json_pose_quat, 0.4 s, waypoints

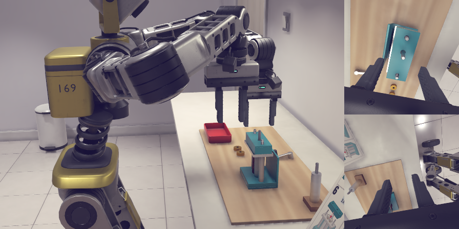R 317 -266 293, 0 0 -100, -100 0 0, 37. L 449 -9 193, 0 1 -100, -100 1 0, 63. Base. Camera 140 -1178 581, 5 96 -29, 100 -6 -3
{"right": {"position": [0.317, -0.266, 0.293], "rotation": [0.001, 0.706, -0.708, 0.002], "gripper": 0.037}, "left": {"position": [0.449, -0.009, 0.193], "rotation": [0.002, -0.705, 0.709, 0.002], "gripper": 0.063}, "base": [0.000, 0.000, 0.000]}

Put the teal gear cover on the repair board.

{"left": {"position": [0.449, -0.009, 0.135]}}
